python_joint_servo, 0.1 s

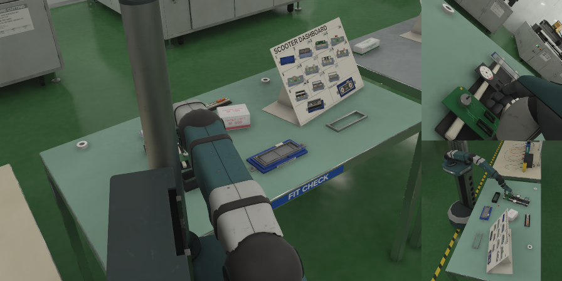R joints -97 77 45 20 -1, -44 770 25, 1 2 -100, -12 99 2, 55, tips 15 12 124, 24 82 126, 6 82 125. Torso joints 662. Base. Camera -52 -419 871, 10 83 -56, 98 -16 -7
arm.servo_j([-1.686, 1.337, 0.791, 0.352, -0.013])
arm.gripper.move(0.055)
arm.move_thumb(0.015, 0.012, 0.124)
arm.move_index(0.024, 0.082, 0.126)
arm.move_middle(0.006, 0.082, 0.125)
torso.move(0.662)
base.move(0.000, 0.000, 0.000)

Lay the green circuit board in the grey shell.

arm.gripper.move(0.042)
arm.move_thumb(0.015, 0.017, 0.124)
arm.move_index(0.024, 0.075, 0.126)
arm.move_middle(0.006, 0.074, 0.125)
